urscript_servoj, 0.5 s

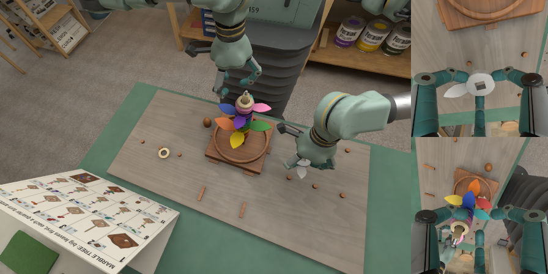R joints 105 20 -86 119 -110 108 77, 376 -20 261, 3 4 -100, -98 21 -2, 44, tips 0 -30 132, 26 15 132, -26 15 132. L joints 93 47 -104 114 -122 94 -121, 451 224 103, 0 0 -100, -94 -34 0, 44, tips 0 32 136, 26 -14 132, -26 -14 132. Torso joints 407. Base. Camera 734 94 684, -40 -25 -88, -37 92 -10
servoj([1.8339, 0.3416, -1.5010, 2.0742, -1.9246, 1.8845, 1.3481]) # right
rq_move(177) # right
set_thumb([0.000, -0.030, 0.132]) # right
set_index([0.026, 0.015, 0.132]) # right
set_middle([-0.026, 0.015, 0.132]) # right
servoj([1.6230, 0.8122, -1.8105, 1.9864, -2.1212, 1.6394, -2.1072]) # left
rq_move(175) # left
set_thumb([0.000, 0.032, 0.136]) # left
set_index([0.026, -0.014, 0.132]) # left
set_middle([-0.026, -0.014, 0.132]) # left
set_torso([0.407])
set_base([0.000, 0.000, 0.0000])

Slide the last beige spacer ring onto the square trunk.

servoj([1.7586, 0.6613, -1.7284, 2.0737, -2.0058, 1.7320, 0.6421]) # right
rq_move(170) # right
set_thumb([0.000, -0.032, 0.132]) # right
set_index([0.028, 0.016, 0.132]) # right
set_middle([-0.028, 0.016, 0.132]) # right
servoj([1.7517, 0.7347, -1.5701, 1.9964, -2.0652, 2.0018, -1.1192]) # left
rq_move(201) # left
set_thumb([0.000, 0.026, 0.133]) # left
set_index([0.017, -0.010, 0.128]) # left
set_middle([-0.017, -0.009, 0.128]) # left
